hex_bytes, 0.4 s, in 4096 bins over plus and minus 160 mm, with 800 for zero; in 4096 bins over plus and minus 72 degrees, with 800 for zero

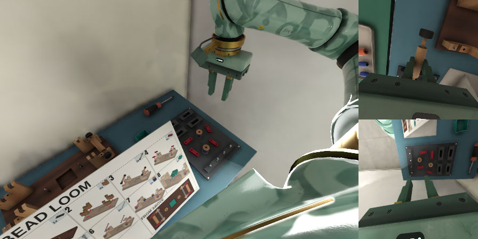R 110 296 341, 4 100 -6, -78 7 62, 32. L -507 518 -45, 1 100 -1, 69 0 72, 21. Base. Head -31 50. Camera 610, 0 77 64, 100 0 0

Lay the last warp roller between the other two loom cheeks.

800800800800800800B5EC12B957BF8058027C5FFF800800800800800
